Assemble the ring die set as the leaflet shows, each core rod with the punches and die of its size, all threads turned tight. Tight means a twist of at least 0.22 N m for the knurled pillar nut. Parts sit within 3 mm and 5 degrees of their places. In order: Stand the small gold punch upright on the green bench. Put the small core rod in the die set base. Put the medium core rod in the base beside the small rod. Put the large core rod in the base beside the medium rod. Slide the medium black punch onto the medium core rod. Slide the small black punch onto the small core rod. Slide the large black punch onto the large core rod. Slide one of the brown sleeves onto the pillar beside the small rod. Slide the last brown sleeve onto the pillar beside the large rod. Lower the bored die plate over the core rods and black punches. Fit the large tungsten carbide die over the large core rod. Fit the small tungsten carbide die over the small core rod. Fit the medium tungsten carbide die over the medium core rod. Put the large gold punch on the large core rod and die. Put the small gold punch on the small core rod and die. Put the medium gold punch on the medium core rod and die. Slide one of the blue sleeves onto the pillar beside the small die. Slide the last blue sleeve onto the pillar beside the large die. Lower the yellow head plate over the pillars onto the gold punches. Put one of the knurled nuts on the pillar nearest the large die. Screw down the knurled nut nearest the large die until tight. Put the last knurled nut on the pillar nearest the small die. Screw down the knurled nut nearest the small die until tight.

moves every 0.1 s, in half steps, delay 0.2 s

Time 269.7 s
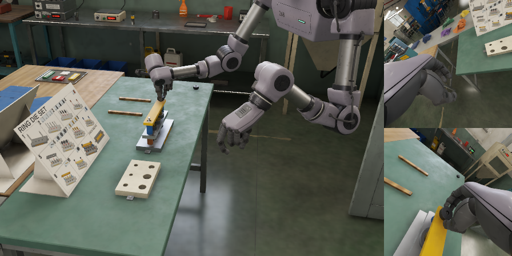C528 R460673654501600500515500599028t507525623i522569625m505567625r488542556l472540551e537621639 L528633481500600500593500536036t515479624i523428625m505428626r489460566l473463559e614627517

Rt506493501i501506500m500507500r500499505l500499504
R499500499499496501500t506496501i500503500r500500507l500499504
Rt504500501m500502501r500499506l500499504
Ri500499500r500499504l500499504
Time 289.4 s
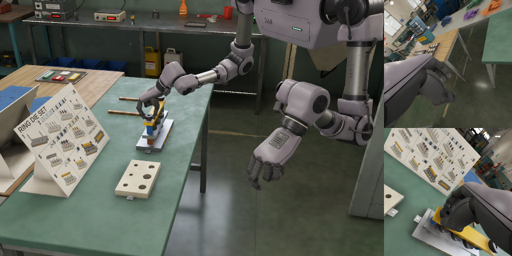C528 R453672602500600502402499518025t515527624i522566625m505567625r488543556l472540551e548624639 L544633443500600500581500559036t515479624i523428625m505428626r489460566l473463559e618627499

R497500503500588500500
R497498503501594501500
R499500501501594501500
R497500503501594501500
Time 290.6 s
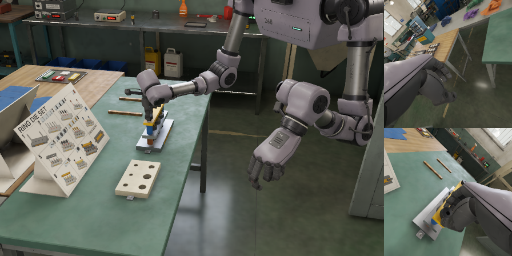C528 R452672602500600500496500600024t514526624i522565625m505567624r488543556l472540551e528627610 L544633443500600500581500559036t515479624i523428625m505428626r489460566l473463559e618627499

R500498500500446500500t500499500i500501500m500501500
R500500500500408500500
R503500500501388501500t499500500i500501500m500501500
R504500501501384501500t499500500i500501500m500501500
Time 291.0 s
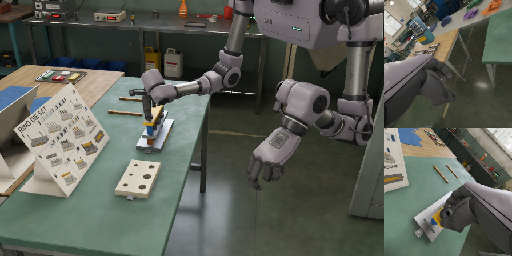C528 R452672602500600499470501596028t514524625i522566625m505568625r488543556l472540551e532628612 L544633443500600500581500559036t515479624i523428625m505428626r489460566l473463559e618627499

R504500501501384501500t499499499i500503500m500503500
R501498501500382500500t500494499i501507500m500506500r500499503l500499502
R503498500500384500500r500498506l501498505
R501498499497382500500t501497500i500504500r500497507l501498506
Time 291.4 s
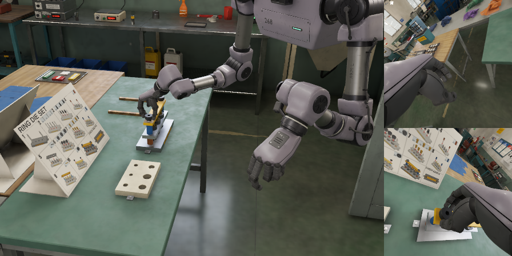C528 R452672602500600501410500543032t514522624i522569625m505570625r488543556l472540551e545627629 L544633443500600500581500559036t515479624i523428625m505428626r489460566l473463559e618627499

R503500500497380500500t501501500r500498506l500499505
R501498501497384500500r500499504l500500504
R501498501497388500500
R500498500499394499500
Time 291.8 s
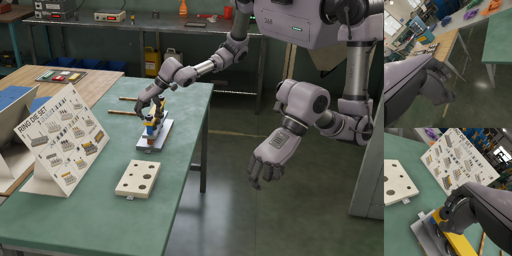C528 R453672602500600501407500462040t515519624i523574625m505574625r489540564l473538557e543616655 L544633443500600500581500559036t515479624i523428625m505428626r489460566l473463559e618627499

R499500501499396499500r500500501
R497500503499398499500
R499500504500398497500
R500498500499390496500
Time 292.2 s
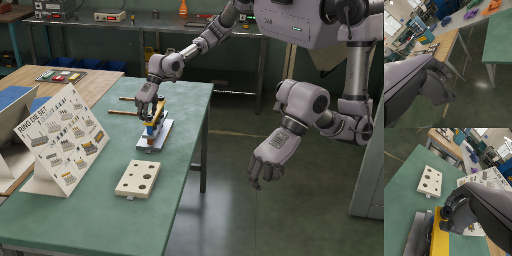C528 R453672603499600501459501409040t515519624i523574625m505574625r489540566l473538559e525600671 L544633443500600500581500559036t515479624i523428625m505428626r489460566l473463559e618627499

R499496499499386496500
R499498499499384496500
R500498497500380497500
R500498497500384497500
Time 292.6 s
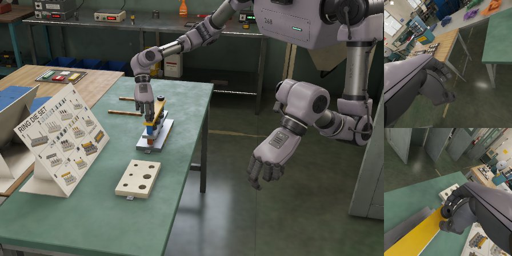C528 R453672603499600501535501406040t515519624i523574625m505574625r489540566l473538559e511600664 L544633443500600500581500559036t515479624i523428625m505428626r489460566l473463559e618627500

R500498497501408496500
R500498497503452497500
hold
R501500501501498499500
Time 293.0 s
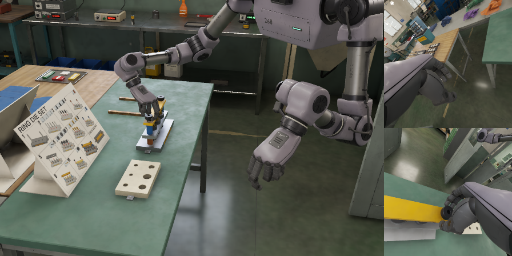C528 R452672603500600499587500451040t515519624i523574625m505574625r489540566l473538559e503611642 L544633443500600500581500559036t515479624i523428625m505428626r489460566l473463559e618627500

hold
hold
R500500500500506500500t500503500i500497500m500498500
R500500500500518500500t500506500i499494500m500494500
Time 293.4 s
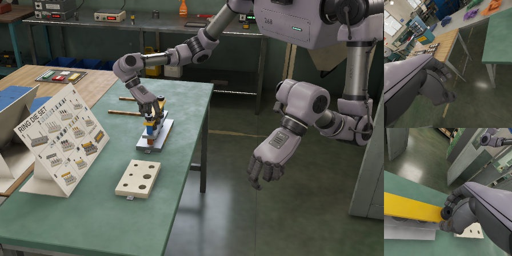C528 R452672603500600500588500453040t515519624i523574625m505574625r489540566l473538559e503612639 L544633443500600500581500559036t515479624i523428625m505428626r489460566l473463559e618627499

R500500500501554501500t500509500i499491500m500491500
R501502501500590500500t500501500i500499500m500499500
R501500504499612501500t501506499i500498499m500498499r500500499l500500499
R500498503499614501500t502518495i499492498m500493497r500500497l500500497
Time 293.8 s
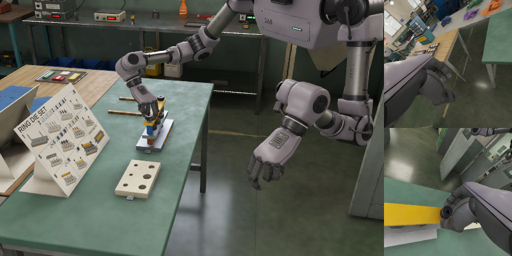C528 R453672602500600501573501432028t515526624i522569625m505569625r489540566l473538559e504610644 L544633443500600500581500559036t515479624i523428625m505428626r489460566l473463559e618627499

R500498500497616503500t503530488i499484495m500485494
R499498499497614503500t503527489m500484494r500500497
R497498497497606503500t503529489i498481495m500482494r500500497l500500498
R497496497497604503500t503528489l500500498
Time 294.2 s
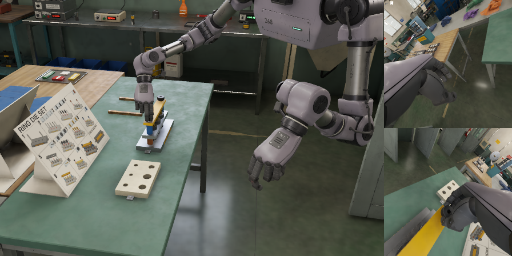C528 R453672603501600501501501400025t515530623i522569625m505571625r489540563l473538557e513599666 L544633443500600500581500559036t515479624i523428625m505428626r489460566l473463559e618627499

R497496497497602503500r500500497l500500498
R496496499499602504500t503529488i499483495l500501498
R496496499500606503500r500501497l500501498
R494496500501610504500
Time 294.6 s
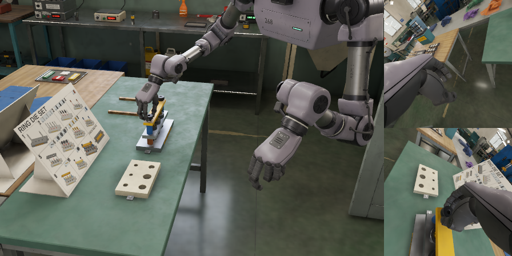C528 R453672602502600500433501426024t516529623i522568625m505569625r489540560l473538554e528601670 L544633443500600500581500559036t515479624i523428625m505428626r489460566l473463559e618627499

R493496501501616504500t502528489i499484495m500484494r500501498l500501498
R493496501503616503500
R493496504501616501500
R493496504501618501500t502527489i499485495m500486494r500501499l500501499
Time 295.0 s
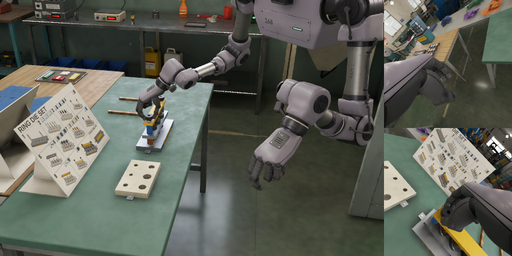C528 R453673602501600499400501495024t516529624i522568625m505569625r488541557l472539552e545618652 L545633443500600500581500559036t515479624i523428625m505428626r489460566l473463559e618627499

R494496506503616500500t502526490i499486496
R494496506503616500500r500502499
R496496507503618500500t502527490
R498496507503616500500
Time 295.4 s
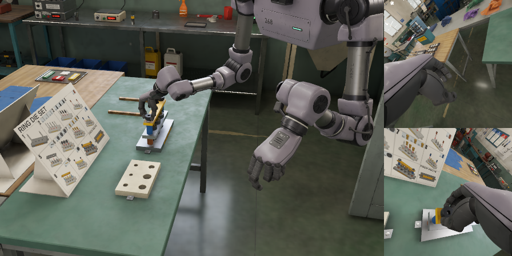C528 R452673601500600498429501570024t515528624i522567625m505569625r488542556l472540551e544628626 L544633442500600500581500559036t515479624i523428625m505428626r489460566l473463559e618627500

R498496507504596499500
R500496506504550499500
R500496506501516499500
hold
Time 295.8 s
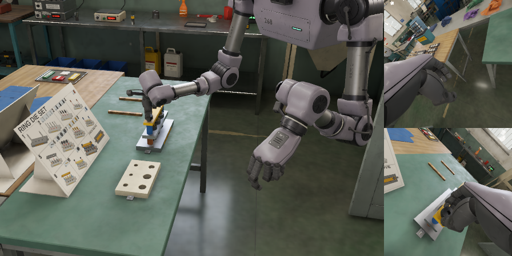C528 R452672602500600500494500600024t514528624i522567625m505568625r488543555l472540551e530628611 L544633443500600500581500559036t515479624i523428625m505428626r489460566l473463559e618627500

hold
R501496504
R501496504501496499500t502515495i500493498m500493497
R501496504501490499500t500501500i500499500m500499500
R501496504500468500500t500499500i500501500m500501500
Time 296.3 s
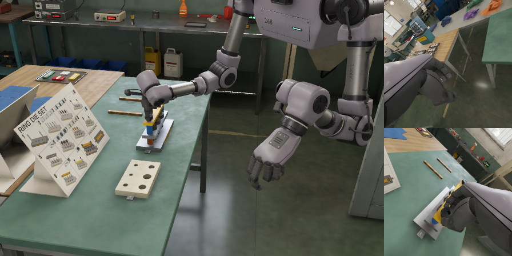C528 R452672602500600500497500600025t514528624i522567625m505568625r488543555l472540551e528627610 L544633443500600500581500559036t515479624i523428625m505428626r489460566l473463559e618627499

R503498503500428500500
R504500501500396500500i500501500m500502500
R504502501501384499500t499501499i500502500
R503500503500380500500t499498499i500505500m500505500
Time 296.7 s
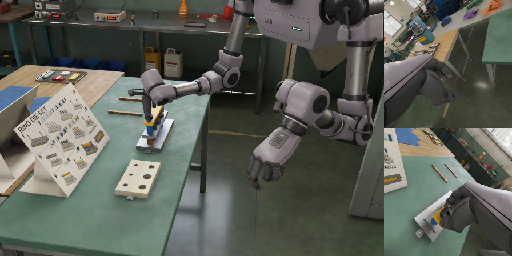C528 R452672602500600500473500596029t515524624i522568625m505569625r488543555l472540551e533628613 L544633443500600500581500559036t515479624i523428625m505428626r489460566l473463559e618627499

R501500501500382500500t499494500i501506500m500505500r500498504l500498504
R501498501499380501500t500495500i500504500m500503500r500499505l501497505
R501498499499382501500t500497501i500501500r500499505l501498506
R503498500499382501500m500499500r500499505l500499505
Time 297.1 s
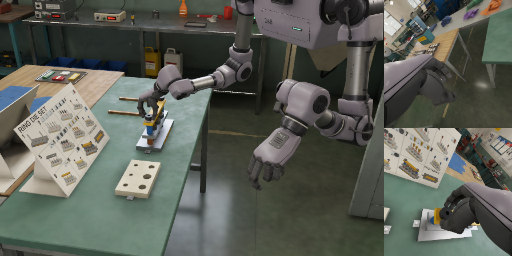C528 R452672602501600501411501546036t514522624i523573625m505574625r488543556l472540551e546626631 L544633443500600500581500559036t515479624i523428625m505428626r489460566l473463559e618627499

R503500500497380500500t501501500r500499505
R503498500497384500500r500499504l500500502
R500496500497386500500
R500498500497392500500r500499501
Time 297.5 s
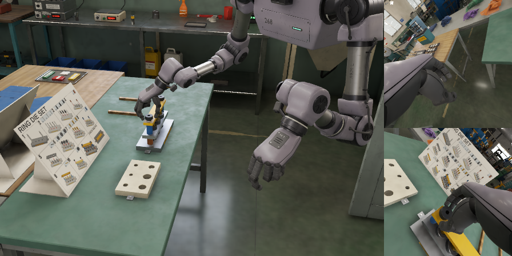C528 R453673602501600502406501466040t514519624i523574625m505574625r489541563l473537558e542615657 L544633443500600500581500559036t515479624i523428625m505428626r489460566l473463559e618627499

R500498503499396499500
R500498503499398499500
R500498500499390499500
R499498499497386497500
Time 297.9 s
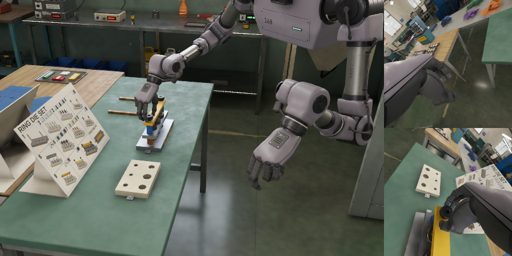C528 R453673603500600502456502410039t515520624i523574625m505574625r489540566l473538559e524599671 L544633443500600500581500559036t515479624i523428625m505428626r489460566l473463559e618627499

R500496497497384497500
R500496497497380497500
R499498496500382497500
R499500496500388497500
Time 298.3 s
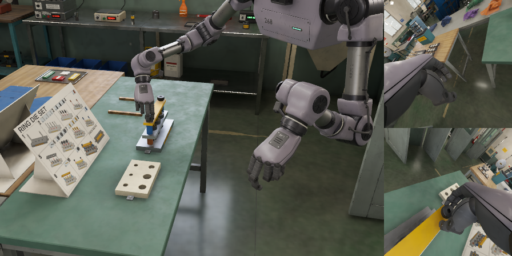C528 R453672603499600501532501405039t515520624i523574625m505574625r489540566l473538559e510602662 L544633443500600500581500559036t515479624i523428625m505428626r489460566l473463559e618627500

R499498496500424497500
R500498497501466499500
hold
R501500501500498500500
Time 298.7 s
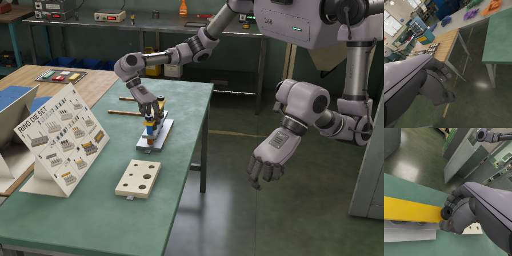C528 R452672603500600499585500447039t515520624i523574625m505574625r489540566l473538559e503611640 L544633443500600500581500559036t515479624i523428625m505428626r489460566l473463559e618627500

hold
hold
R500500500500506500500i500498500m500499500
R500502500500518500500t500504500i500495500m500495500
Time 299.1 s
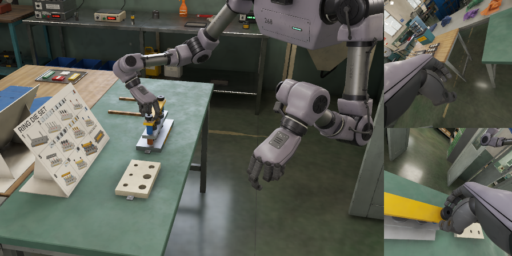C528 R453672603500600500589500454039t515520624i523574625m505574625r489540566l473538559e503612639 L544633443500600500581500559036t515479624i523428625m505428626r489460566l473463559e618627499

R500502500500554500500t500507500i499492500m500492500
R501502501499592501500t500510500i500495500m500495500
R501498501499612501500t500505501i500499500m500499500
R501498501499618501500t500506499i500495499m500495498r500500499
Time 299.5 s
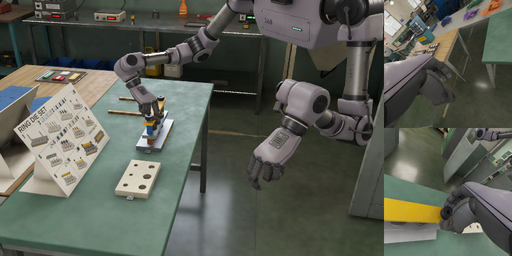C528 R452672602500600500579500439031t515523624i523570626m505570625r489540566l473538559e504610643 L544633443500600500581500559036t515479624i523428625m505428626r489460566l473463559e618627499

R499498499497616503500t502517494i499488496m500487495r500500497l500500498
R500500500497612503500t503529488i498481494m500481492
R499498499497608503500r500500497l500500497
R499496499497602503500t503530488i498480494m500480492r500500497
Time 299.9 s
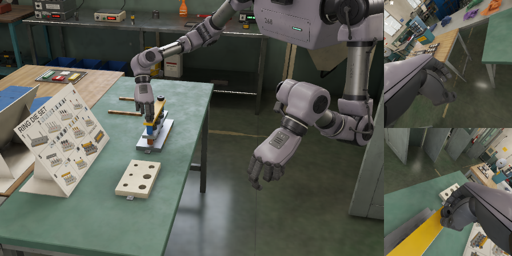C528 R453672603501600502512502401026t515528624i522568625m505570626r489540565l473538559e513600665 L544633443500600500581500559036t515479624i523428625m505428626r489460566l473463559e618627499

R499494499497602503500l500500498
R497494500499604504500r500500497l500500498
R497496500500608503500t503529488i499482494l500500498
R497496500501610504500t502527490i499483495m500482493r500501497l500501498
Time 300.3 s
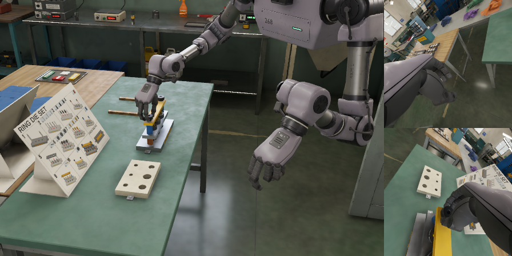C528 R453673602502600500441501419024t515528624i522567625m505569625r489540561l473538556e528602670 L544633443500600500581500559036t515479624i523428625m505428626r489460566l473463559e618627499

R496494501503612503500t502525491i499484495m500483494l500501498
R496496501501618501500t502524491i499485495m500484494r500501498l500501498
R494496503501618501500t502522492i499486496m500485494r500501499l500501498
R497496503503616503500i499487496r500501499
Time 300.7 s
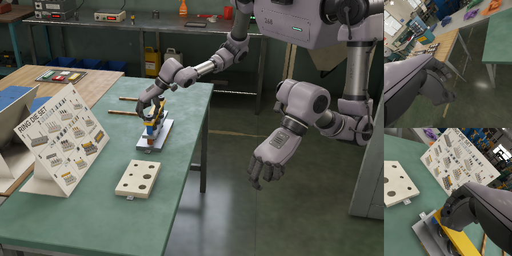C528 R453673602501600499403501474024t516528624i522567626m505568626r488541558l473538553e545618652 L544633443500600500581500559036t515479624i523428625m505428626r489460566l473463559e618627499

R497496503503616500500t501522493m500487495r500502499l500501499
R497496503503616500500
R499496504503616500500
R499496504501614501500
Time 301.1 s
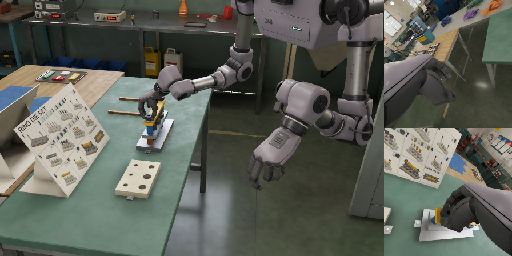C528 R452673602500600499422501563025t516527624i522566625m505568626r488542556l472539551e544628626 L544633443500600500581500559036t515479624i523428625m505428626r489460566l473463559e618627500

R500496503501594499500
R500496503501550499500
Rt501524492
hold
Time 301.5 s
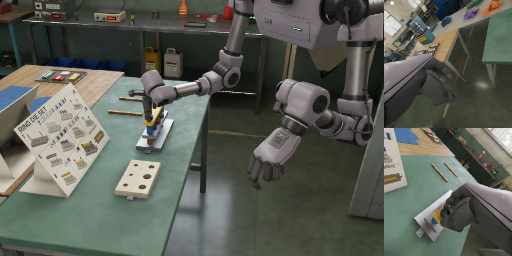C528 R452673602499600499483501598025t515527624i522566625m505567626r488543556l472540551e530628611 L544633443500600500581500559036t515479624i523428625m505428626r489460566l473463559e618627500

hold
R501496501501494499500t501513496i500494498m500493497
R501496501500482500500t500501500i500499500m500499500
R501496501500444500500t500499500i500501500m500501500
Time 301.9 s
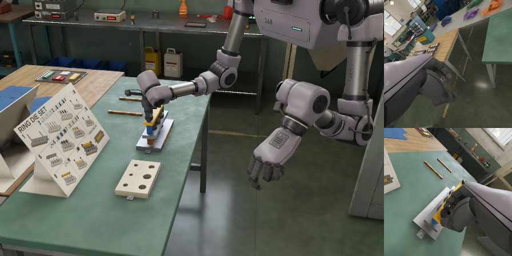C528 R452673602500600500496500600025t515527624i522566625m505567626r488543556l472540551e528627610 L544633443500600500581500559036t515479624i523428625m505428626r489460566l473463559e618627499

R503496500500408500500
R506500500501386499500t499500500i500501500m500501500
R504500501500382500500t499500500i500501500m500502500
R503500500500382500500t500497500i500504500m500505500
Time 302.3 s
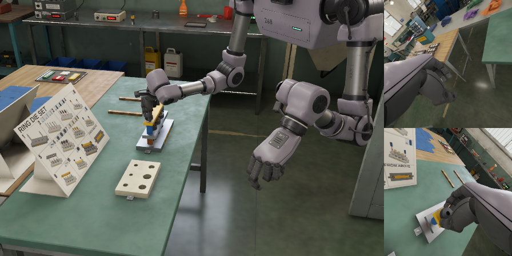C528 R452672602500600500452500588029t516524625i522568626m505569626r488543556l472540551e536628615 L544633443500600500581500559036t515479624i523428625m505428626r489460566l473463559e618627499

R503498500499380501500t500495500i501506500m500505500r500498504l500499504
R503498500499382501500r500497506
R503498500499380501500t500498500i500502500r500497507l500499505
R501500499497382500500r500499506l500499504
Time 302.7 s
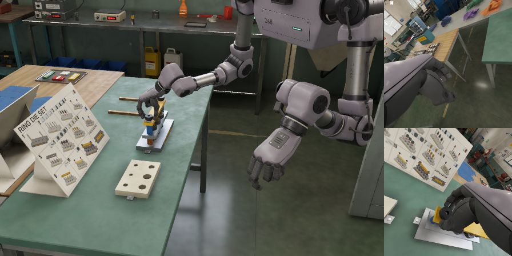C528 R453672602501600501403500525038t515520625i523573626m505573626r488542558l473539553e547625634 L544633443500600500581500559036t515479624i523428625m505428626r489460566l473463559e618627499

R503500500497382500500t500501500m500500499r500500504l500499504
R501498501497386500500
R501498501497390500500r500500501
R499498501499396499500r500500501
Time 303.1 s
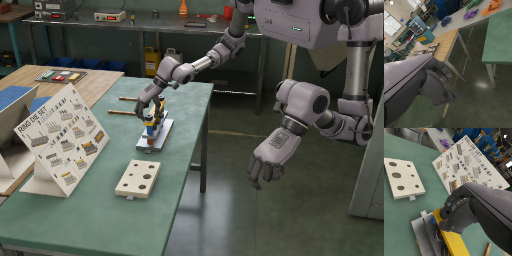C528 R453673602500600501416501445039t515519625i523574626m505574625r489540565l473538558e540612660 L544633443500600500581500559036t515479624i523428625m505428626r489460566l473463559e618627499

R499500501499398499500
R499498501499396499500
R500498500499388499500
R499496499497386497500
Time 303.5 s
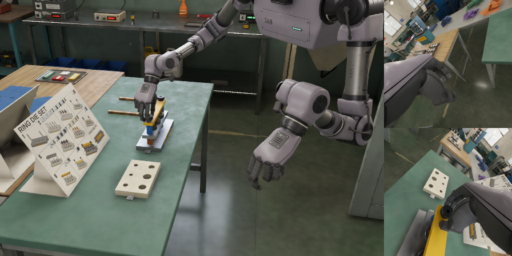C528 R453673603500600502476502403039t515520625i523574626m505574625r489540566l473538559e522598671 L544633443500600500581500559036t515479624i523428625m505428626r489460566l473463559e618627499

R500498497499382496500
R500498497500382497500
R500500497500384497500
R500498497500408497500
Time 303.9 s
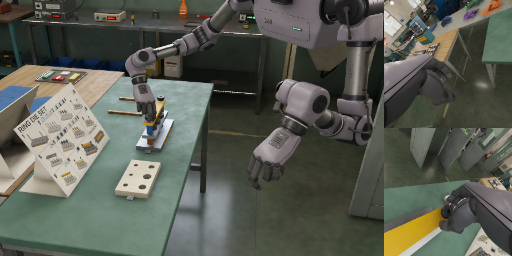C528 R453672603499600500554501416039t515520625i523574626m505574625r489540566l473538559e509604658 L544633443500600500581500559036t515479624i523428625m505428626r489460566l473463559e618627500

R499498496500452497500
hold
hold
R501500499
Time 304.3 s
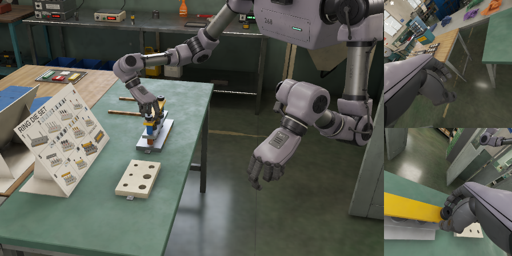C528 R452672603500600499588499453039t515520625i523574626m505574625r489540566l473538559e503612639 L544633443500600500581500559036t515479624i523428625m505428626r489460566l473463559e618627500

R501500499501502501500t500504500i500496500m500497500
R500500500500508500500t500508500i499492500m500493500
R500500500500534500500t500510500i499494500m500491500
R501502501500574500500t500505500i499494500m500495500
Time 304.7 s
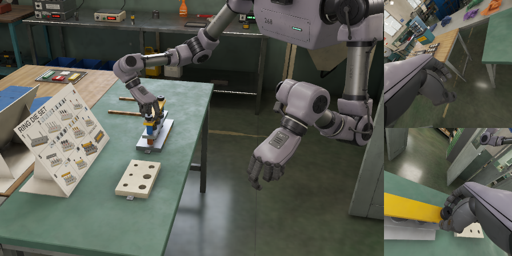C528 R453672603500600500588500452035t515522625i523572626m505572625r489540566l473538559e503612639 L544633443500600500581500559036t515479624i523428625m505428626r489460566l473463559e618627499

R501502501499604501500t501506498i500495499m500498499
R501500501499616501500t502519494i499489497m500492497r500500497l500500498
R500498500499614501500t504530489i499484495m500485494
R500498500497612503500t504530488i499482494m500484493r500500497l500500497
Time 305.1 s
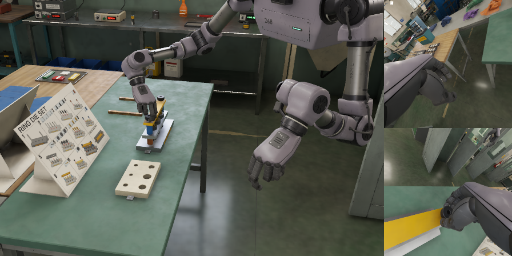C528 R453673603500600501550501413027t515527624i522568626m505569626r489540566l473538559e507607653 L544633443500600500581500559036t515479624i523428625m505428626r489460566l473463559e618627499

R499498499497612503500t504532488i498481494m500482493r500500497
R499498499497606503500t503531488l500500498
R499496499497604503500t503530488m500483493r500500497l500500498
R499496499499600504500t503529489i499482495m500484494r500500497l500500498
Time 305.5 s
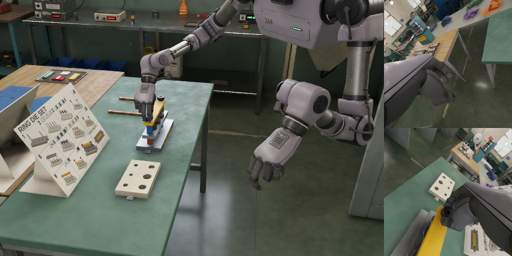C528 R453673602501600501473501404024t515528624i522567626m505568625r489540562l473538556e518598670 L544633443500600500581500559036t515479624i523428625m505428626r489460566l473463559e618627499

R499496499500606503500t503526490i499484495m500485494l500501498
R497496500500610503500t503525491i499485495m500486494r500501497l500501498
R496496501500612503500t503523492m500486495l500501498
R496496501501616501500i499486495m500487495
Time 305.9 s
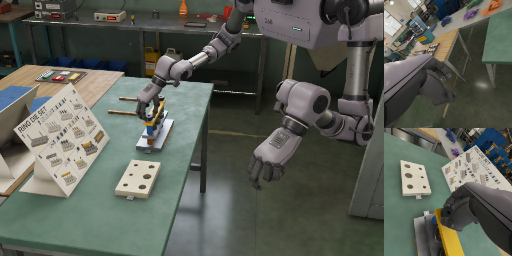C528 R453673602501600500421501439024t515528624i522567626m505569625r489540559l473538554e535608665 L544633443500600500581500559036t515479624i523428625m505428626r489460566l473463559e618627499

R496496501501616501500t502522493i499486496r500501499l500501499
R496496501503616503500r500502499l500501499
R497496503504616501500
R497496503503614500500
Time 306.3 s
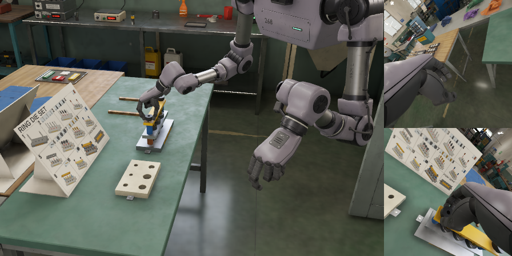C528 R453673601501600498404501527025t516528624i522567626m505568625r488542556l472539552e547623642 L544633443500600500581500559036t515479624i523428625m505428626r489460566l473463559e618627499

R497496503503616500500
R499496504501616501500
R499496504500612500500
R500496503501574499500
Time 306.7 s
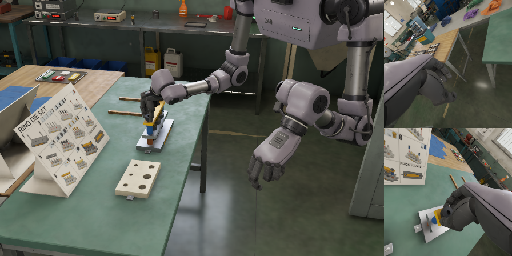C528 R452673601500600499454501589025t515527624i522567626m505568625r488543556l472540551e540629618 L544633443500600500581500559036t515479624i523428625m505428626r489460566l473463559e618627500

hold
Ri499488496
R501496501501500499500m500488495
hold
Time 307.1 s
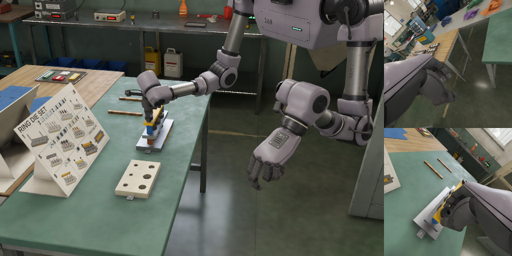C528 R452673602500600500496500600025t515527625i522566626m505568625r488543556l472540551e528627610 L544633443500600500581500559036t515479624i523428625m505428626r489460566l473463559e618627499

Rt502519494i499490497m500491496
R501496501500494500500t501507498i500496499m500496499
R501496501500484500500t500499500i500501500m500501500
R501496501500448500500
